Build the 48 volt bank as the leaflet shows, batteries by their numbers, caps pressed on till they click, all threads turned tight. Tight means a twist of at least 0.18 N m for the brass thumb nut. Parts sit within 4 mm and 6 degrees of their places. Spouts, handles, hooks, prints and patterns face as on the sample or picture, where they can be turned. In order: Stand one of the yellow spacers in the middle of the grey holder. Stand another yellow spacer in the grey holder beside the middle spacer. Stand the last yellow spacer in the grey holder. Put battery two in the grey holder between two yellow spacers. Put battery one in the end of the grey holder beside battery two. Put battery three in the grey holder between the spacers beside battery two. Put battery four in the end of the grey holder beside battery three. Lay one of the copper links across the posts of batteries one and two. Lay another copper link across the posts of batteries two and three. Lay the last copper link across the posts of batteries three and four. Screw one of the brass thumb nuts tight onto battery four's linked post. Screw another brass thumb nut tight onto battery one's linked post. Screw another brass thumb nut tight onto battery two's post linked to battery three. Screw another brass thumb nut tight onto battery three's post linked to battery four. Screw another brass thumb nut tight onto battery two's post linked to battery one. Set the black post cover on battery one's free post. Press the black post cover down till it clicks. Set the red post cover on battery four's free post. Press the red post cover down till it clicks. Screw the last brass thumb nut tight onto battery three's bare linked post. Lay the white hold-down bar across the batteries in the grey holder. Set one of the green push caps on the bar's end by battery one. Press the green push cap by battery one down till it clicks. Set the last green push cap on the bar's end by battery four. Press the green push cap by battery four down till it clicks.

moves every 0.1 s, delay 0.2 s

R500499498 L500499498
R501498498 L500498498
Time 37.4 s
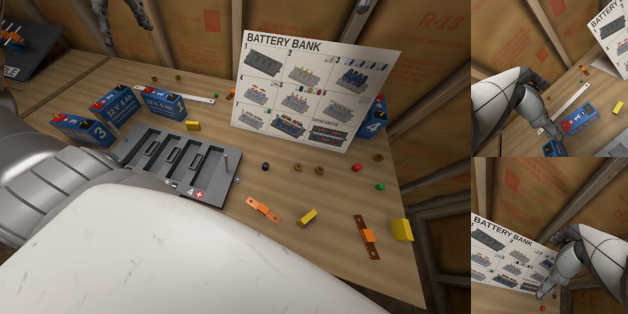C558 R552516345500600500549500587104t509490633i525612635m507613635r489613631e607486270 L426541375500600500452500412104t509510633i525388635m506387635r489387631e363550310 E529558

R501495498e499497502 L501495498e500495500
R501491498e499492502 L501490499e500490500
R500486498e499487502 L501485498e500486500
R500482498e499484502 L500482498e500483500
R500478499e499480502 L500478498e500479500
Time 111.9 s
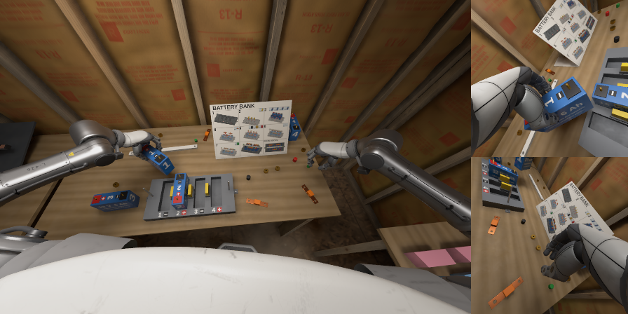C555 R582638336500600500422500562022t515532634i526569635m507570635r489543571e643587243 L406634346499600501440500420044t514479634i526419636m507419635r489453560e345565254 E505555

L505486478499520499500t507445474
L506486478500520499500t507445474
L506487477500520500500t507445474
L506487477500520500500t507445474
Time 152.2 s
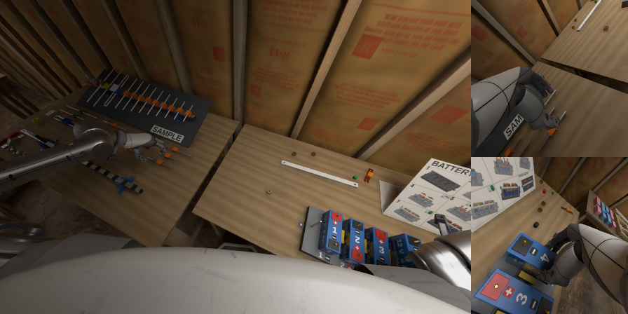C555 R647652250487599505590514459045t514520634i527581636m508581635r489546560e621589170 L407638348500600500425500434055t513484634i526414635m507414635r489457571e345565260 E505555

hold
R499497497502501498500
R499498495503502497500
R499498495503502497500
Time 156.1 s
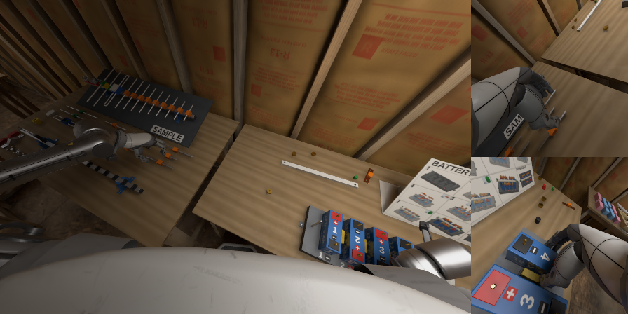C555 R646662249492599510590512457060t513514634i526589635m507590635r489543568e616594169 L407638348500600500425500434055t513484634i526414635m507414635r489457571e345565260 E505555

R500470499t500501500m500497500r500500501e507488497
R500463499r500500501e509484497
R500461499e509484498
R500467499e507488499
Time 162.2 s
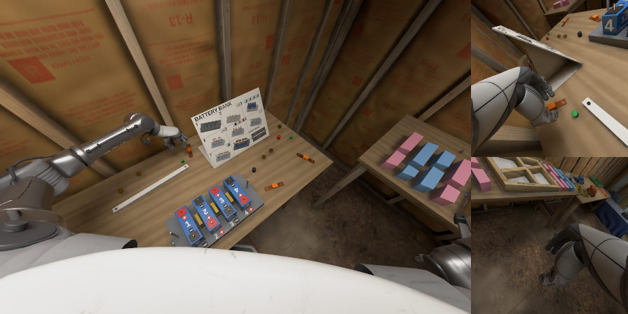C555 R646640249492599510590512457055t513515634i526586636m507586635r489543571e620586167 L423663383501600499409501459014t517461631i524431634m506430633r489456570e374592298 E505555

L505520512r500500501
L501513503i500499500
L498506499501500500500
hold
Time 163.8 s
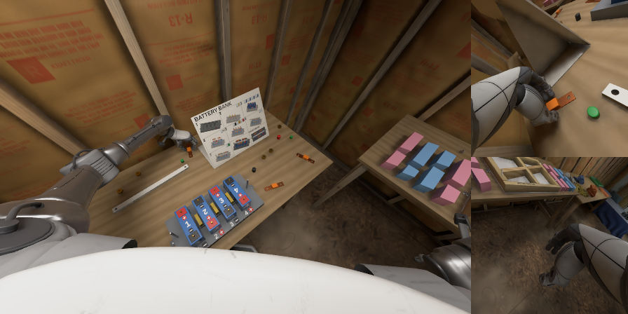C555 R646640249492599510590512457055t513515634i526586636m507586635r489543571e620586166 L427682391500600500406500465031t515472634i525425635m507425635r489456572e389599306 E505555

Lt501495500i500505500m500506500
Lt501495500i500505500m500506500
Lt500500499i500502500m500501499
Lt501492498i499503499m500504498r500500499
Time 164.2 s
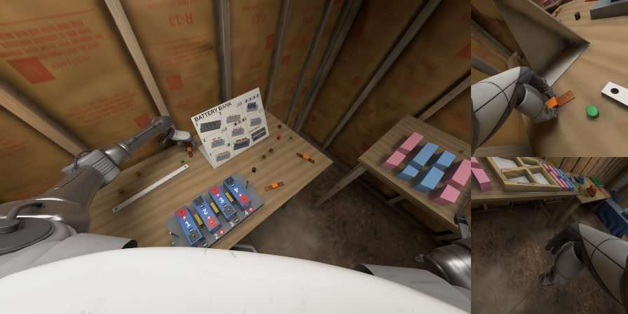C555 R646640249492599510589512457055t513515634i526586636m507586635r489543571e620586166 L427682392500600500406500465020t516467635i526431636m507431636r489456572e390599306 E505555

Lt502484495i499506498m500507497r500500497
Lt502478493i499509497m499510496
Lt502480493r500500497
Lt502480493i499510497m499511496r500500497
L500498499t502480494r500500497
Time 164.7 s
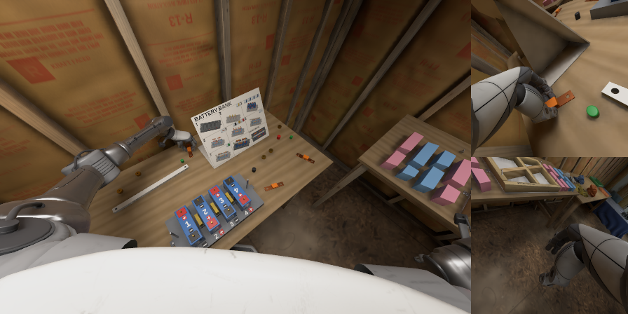C555 R646640249492599510590512457055t513515634i526586636m507586635r489543571e620586166 L427682391500600500406500465017t516465634i526432635m507432636r489456569e390599306 E505555

L500491499t502480494r500500497
L499483499t502480494r500499497
L499472499t502480493r500499497
L500465498t502480493r500499497
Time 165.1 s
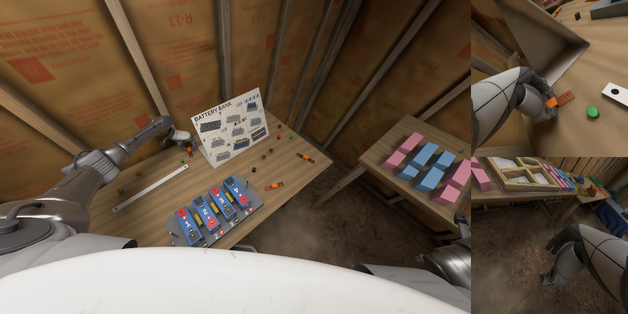C555 R646640249492599510590512457055t513515634i526586636m507586635r489543571e620586166 L427680391500600500406500465017t516465634i526432635m507432636r489456565e388598305 E505555

L499467499t502480493r500499497
L499476499t502480493
L500487499t502480493r500499499
Lt502480493r500499499e499495503
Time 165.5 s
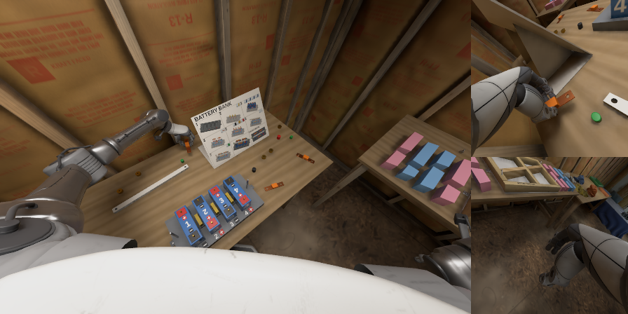C555 R646640249492599510590512457055t513515634i526586636m507586635r489543571e620586166 L427669391500600500406500465017t516465634i526432635m507432636r489455562e383594304 E505555

Lt502480493
Lt502480493
Lt501480493 B499500501
Lt501480493 B494496510
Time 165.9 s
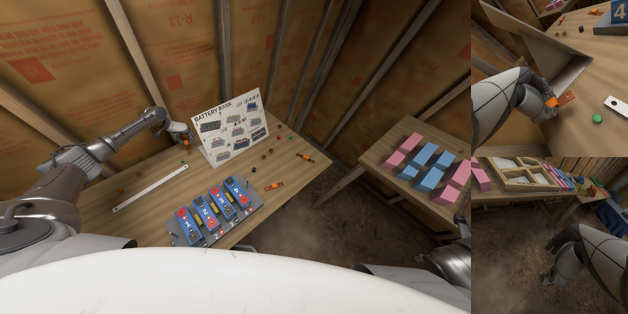C555 R646641249492599510590512457055t513515634i526586636m507586635r489543571e620586166 L427666391500600500406500465017t516465634i526432635m507432636r489454560e381592304 E505555

Lt501480493 B484489526
Lt501480493 B474481545
Lt501480493 B467476557
Lt501480493 B463473563
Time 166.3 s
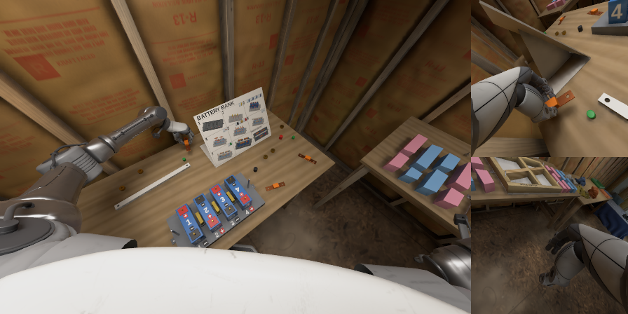C556 R646640248492599509590511457055t513515634i526586636m507586635r489543571e622585164 L427667390500600499406500465017t516465634i526432635m507432636r489454560e381592298 E505555

Lt501480493 B463474561
Lt501480493 B468478554
Lt501480493 B477484540
Lt501480493 B489492521
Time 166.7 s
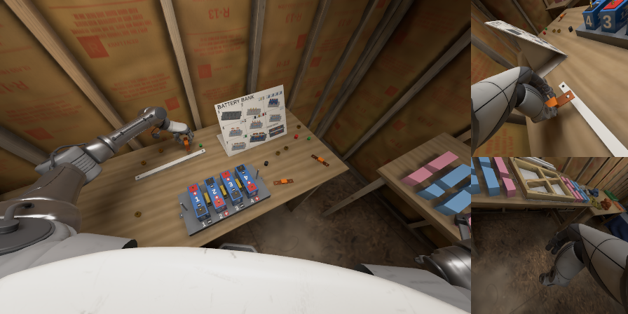C555 R646641249492599510589512457055t513515634i526586636m507586635r489543571e620586167 L427666392500600500406500465017t516465634i526432635m507432636r489454560e381592305 E505555

Lt501480493
Lt501480493
Lt501480493
Lt501480493
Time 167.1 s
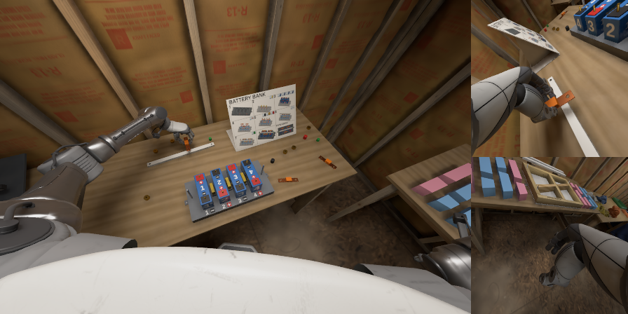C555 R646641250492599510589512457055t513515634i526586636m507586635r489543571e619586168 L427666392500600500406500465017t516465634i526432635m507432636r489454560e381593306 E505555

Lt501480493
Lt501480493
Lt501480493
Lt501480493
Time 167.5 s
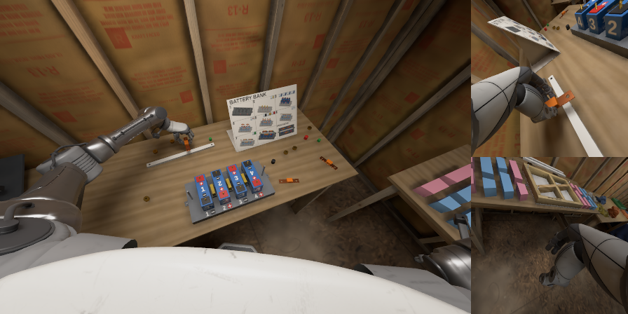C555 R646641249492599510589512457055t513515634i526586636m507586635r489543571e620586166 L427666391500600500406500465017t516465634i526432635m507432636r489454560e381592304 E505555

Lt501480493
Lt501480493
L500498497500501500500t501480493
L502497494500503500500t501480493
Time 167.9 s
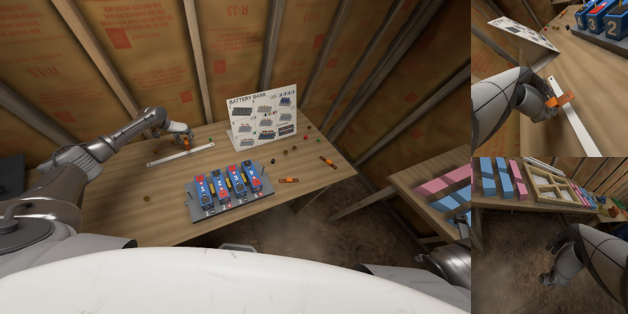C555 R646641249492599510590512457055t513515634i526586636m507586635r489543571e620586166 L427666391500600500406500465017t516465634i526432635m507432636r489454560e381592304 E505555

L505495490500507500500t501480493
L509493485500512500500t501480493
L512491481500516500500t501480493
L514490478500518500500t501480493
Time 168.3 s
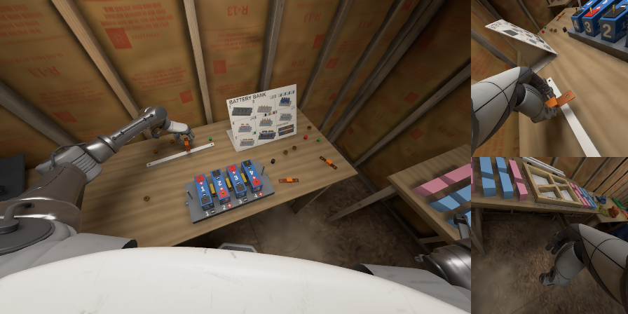C555 R646641249492599510589512457055t513515634i526586636m507586635r489543571e620586166 L428665389500600500404500472017t516465634i526432635m507432636r489454560e380592304 E505555

L515490477500518500500t501480493
L515490476500519500500t501481493
L515490476499519499500t501481493
L514489477499519499500t501480493
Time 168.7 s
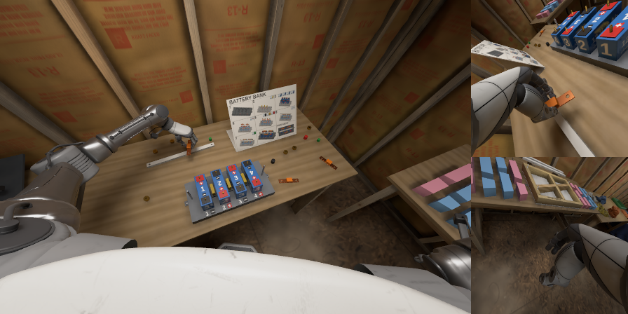C555 R646641249492599510589512457055t513515634i526586636m507586635r489543571e620586166 L434662381500600501400500494017t516465634i526432635m507432636r489454560e379591304 E505555

L514489477499519500500t501480494i498510497
L515489477500519500500t501480494
L515490476500519500500t501480494
L515490476499519500500t501480493
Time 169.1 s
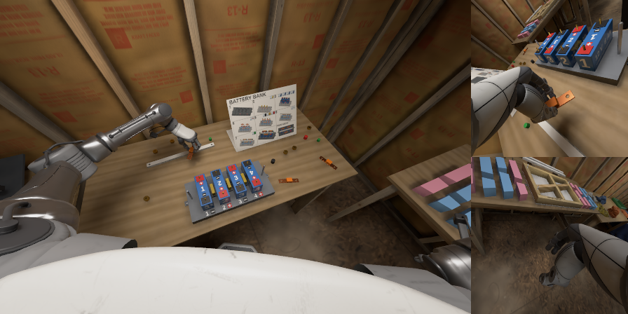C555 R646641249492599510590512457055t513515634i526586636m507586635r489543571e620586166 L441657371500600500403500524017t516465634i526433635m507433636r489454560e379589304 E505555

L515490476499519500500t501480493
L515490477499519500500t501480493
L515490477500519500500t501480493
L515489476500519500500t501480493e505495508
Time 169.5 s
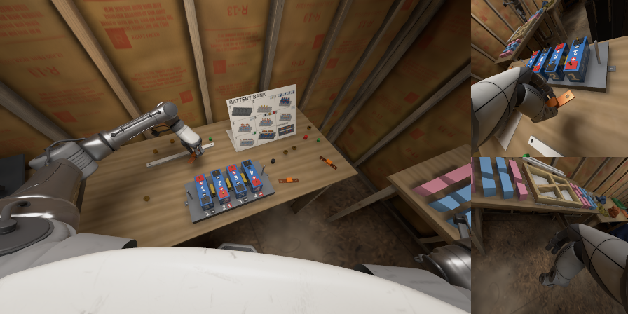C555 R646641249492599510590512457055t513515634i526586636m507586635r489543571e620586166 L446654362500600500412500547017t516465634i525432635m507433636r489454560e380589306 E505555

L515490476499519500500t501480493e506495508
L514490476499519500500t501480493
L515490477499519500500t500480493
L514491477499518500500t500481493
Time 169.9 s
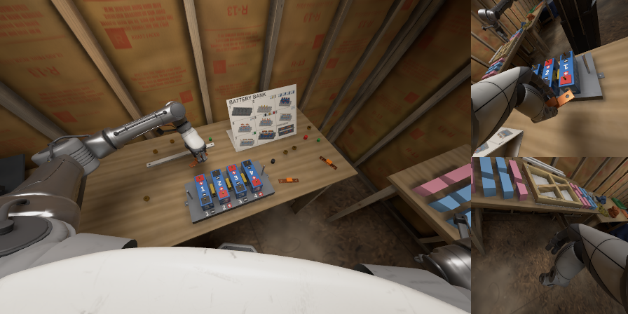C555 R646641249492599510590512457055t513515634i526586636m507586635r489543571e620586166 L452650353500600501428499569017t516465634i525432635m507433636r489454560e381587308 E505555

L514491477500518500500t500481493
L514493476500518500500t500480494
L514496478499516500500t500480494
L511501482499511500500t500480494
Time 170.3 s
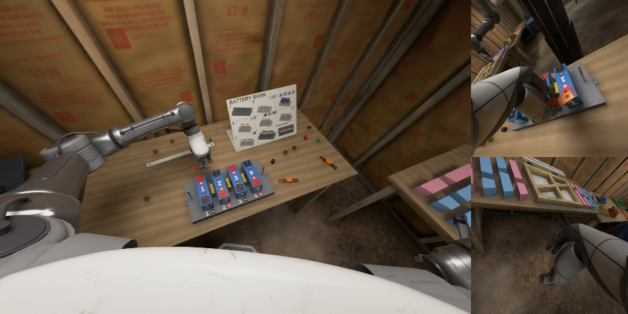C555 R646641249492599510589512457055t513515634i526586636m507586635r489543571e620586166 L459647343500600500449499586017t516465634i525432635m507433636r489454560e384587311 E505555

L508506487500506499500t500480493
L503510493t500480493
L500510497499500500500t500480493
Lt500480493
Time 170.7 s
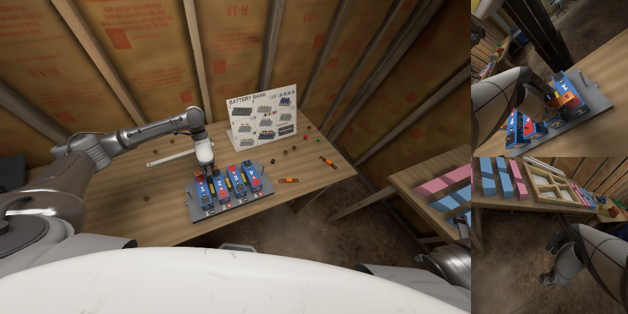C555 R646641249492599510589512457055t513515634i526586636m507586635r489543571e619586166 L464647336500600500465500594017t516466634i525433635m507433636r489454560e388589313 E505555

L499501499500500500500t500480493
Lt500480493
Lt500480494
Lt500480494
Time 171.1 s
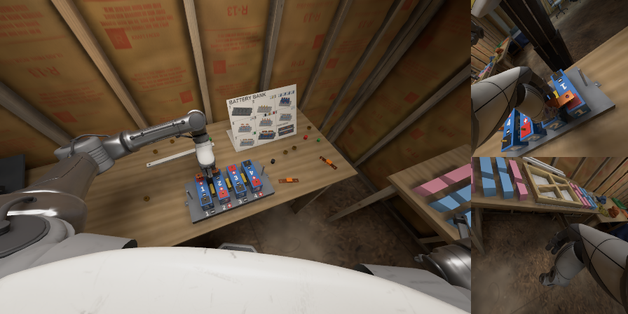C555 R646641249492599510589512457055t513515634i526586636m507586635r489543571e620586166 L464650336500600500465500594017t516465634i525432635m507433636r489454560e389590312 E505555

Lt500480493
Lt500480493m500510496
Lt500480493
Lt500480493
Lt500480493
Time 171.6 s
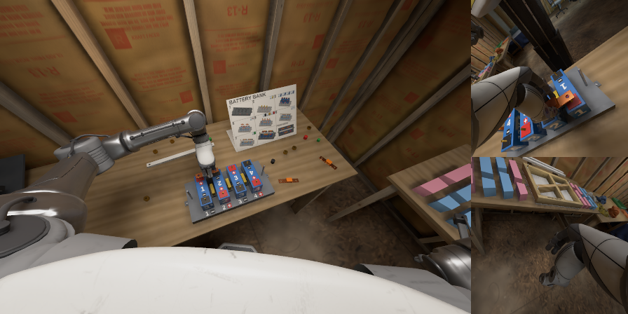C555 R646641249492599510589512457055t513515634i526586636m507586635r489543571e620586166 L464650336500600500465500594017t516465634i525432635m507433636r489454560e389590312 E505555

Lt500480493
L499501499500502500500t500481493
L499503499t500481493
L499504499501502500500t500480494
L499505499t500480494
